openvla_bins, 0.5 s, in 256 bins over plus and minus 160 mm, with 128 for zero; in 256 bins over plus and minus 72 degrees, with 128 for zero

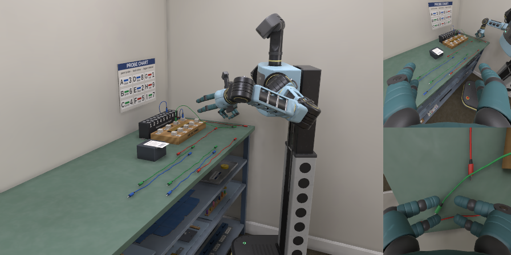R 243 -53 2377, -4 96 26, -83 -18 54, 20, tips 19 -18 109, 19 18 109, -19 19 109, -19 -19 109. L 92 -86 1328, -31 14 94, 94 -9 32, 112, tips 19 66 131, 19 -66 131, -19 -66 131, -19 66 131. Base. Camera 685, 0 -96 -28

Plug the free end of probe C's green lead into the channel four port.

155 127 146 130 147 133 48 128 128 128 128 128 128 128 128 128 128 128 128 128 128 128 128 128 128 255 128 128 128 128 128 128 128 128 128 128 128 128 128 128 128
